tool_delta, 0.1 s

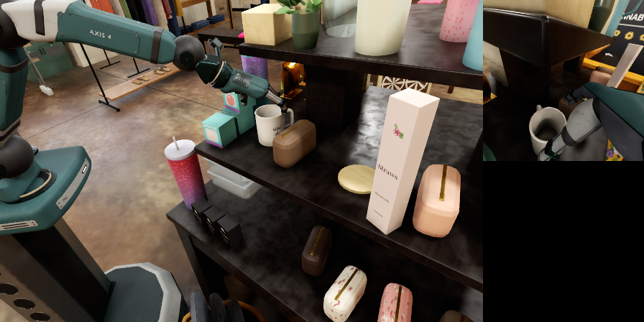R 13 345 697, 25 86 45, 88 0 -48, 96, tips 15 -12 123, 21 104 125, 4 106 125. Camera 474, -8 60 80, 99 13 0

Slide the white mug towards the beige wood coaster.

R500500508t500500500i500501499m500500500
